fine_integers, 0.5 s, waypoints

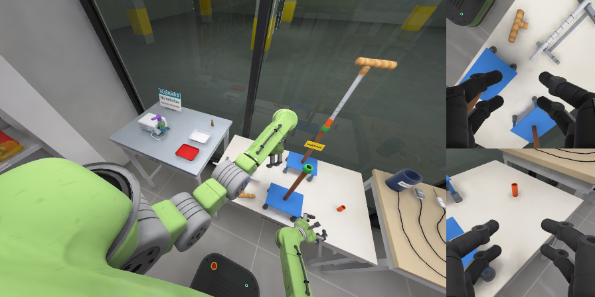R 475 -295 858, 62 -60 -50, -69 -72 0, 51, tips 19 -34 147, 18 33 147, -18 34 147, -18 -34 147. L 615 15 1059, 1 1 -100, 77 64 1, 44, tips 18 30 146, 18 -31 147, -18 -30 146, -18 30 147. Base. Camera 105 32 1662, 60 28 -75, 42 -91 0
47453,-29523,85773,22642,-9140,13032,5149,1851,-3403,14676,1842,3346,14671,-1842,3417,14657,-1842,-3433,14663,61544,1521,105890,13265,28372,161,4430,1819,2976,14627,1842,-3055,14651,-1842,-3025,14630,-1842,3027,14669,0,0,0

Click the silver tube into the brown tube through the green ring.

47456,-29581,85805,22661,-9110,13013,5191,1851,-3418,14677,1842,3374,14676,-1842,3470,14652,-1842,-3479,14658,61581,1885,105171,13201,28406,202,4406,1806,3041,14612,1842,-3026,14647,-1842,-3133,14591,-1842,3076,14676,77,-12,-1
